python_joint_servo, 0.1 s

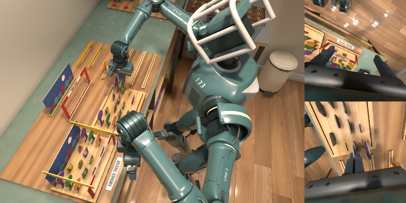R joints 109 39 -117 106 -79 72 -14, 443 -168 127, 0 1 -100, 97 -25 0, 2. L joints 123 71 -92 114 -67 112 -133, 350 327 328, 0 0 -100, 0 100 0, 110. Torso joints 374. Base. Camera 314 617 1046, -2 -58 -81, -100 -1 4
right.servo_j([1.908, 0.689, -2.045, 1.858, -1.385, 1.252, -0.237])
right.gripper.move(0.002)
left.servo_j([2.152, 1.241, -1.601, 1.987, -1.167, 1.961, -2.316])
left.gripper.move(0.110)
torso.move(0.374)
base.move(0.000, 0.000, 0.000)

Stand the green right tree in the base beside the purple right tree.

right.servo_j([1.900, 0.690, -2.050, 1.866, -1.396, 1.243, -0.228])
right.gripper.move(0.000)
